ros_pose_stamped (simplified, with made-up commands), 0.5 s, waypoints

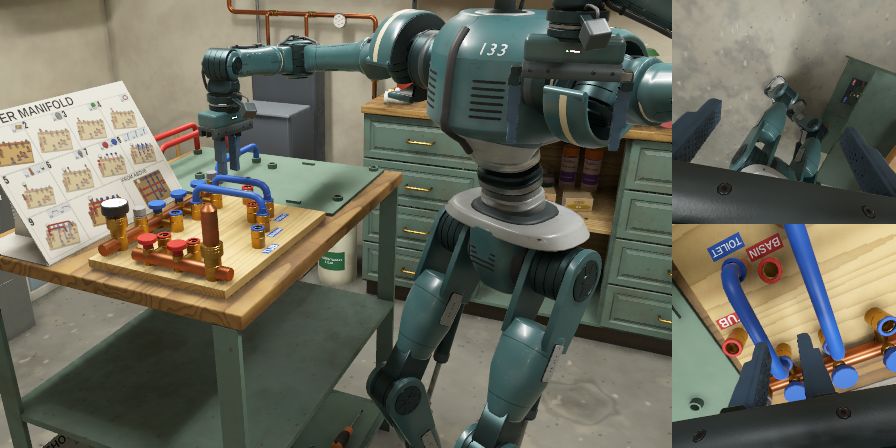R 383 -391 990, 1 -1 -100, 95 32 0, 26. L 270 309 1186, 0 1 -100, 58 -82 0, 110. Base. Camera 968 781 1399, -55 -74 -39, -81 59 0
right_pose: {position: {x: 0.3830, y: -0.3914, z: 0.9905}, orientation: {x: 0.583, y: 0.813, z: -0.001, w: 0.004}}
right_gripper: {position: 0.0257}
left_pose: {position: {x: 0.2698, y: 0.3091, z: 1.1862}, orientation: {x: -0.953, y: -0.302, z: -0.002, w: 0.002}}
left_gripper: {position: 0.1100}
base: {forward: 0.0000, left: 0.0000, turn_left: 0.000}

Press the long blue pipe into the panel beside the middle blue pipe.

right_pose: {position: {x: 0.3148, y: -0.5051, z: 0.9905}, orientation: {x: 0.790, y: 0.613, z: 0.000, w: -0.001}}
right_gripper: {position: 0.0404}
left_pose: {position: {x: 0.2699, y: 0.3092, z: 1.1862}, orientation: {x: -0.953, y: -0.302, z: -0.002, w: 0.002}}
base: {forward: 0.0001, left: 0.0001, turn_left: 0.000}
